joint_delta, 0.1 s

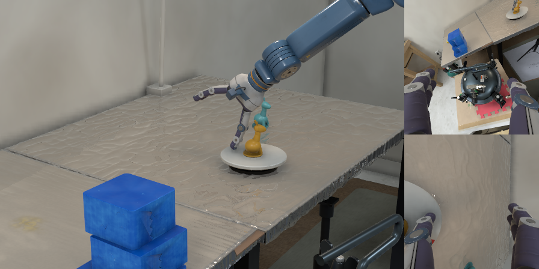R joints 95 20 42 121 18 -100, 772 -524 98, 53 -45 -72, 46 -57 69, 126, tips 0 -76 145, 12 74 147, -12 75 147. L joints 158 54 116 15 -11 -31, 591 281 300, 63 -50 -60, -78 -46 -43, 126, tips 0 75 145, 12 -74 147, -12 -74 147. Torso joints 707. Camera 1124 1018 621, -19 -92 -34, -98 20 0

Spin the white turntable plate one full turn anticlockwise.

R472487453551514461500t500497499i500499500m500500500 L496493497529498476500
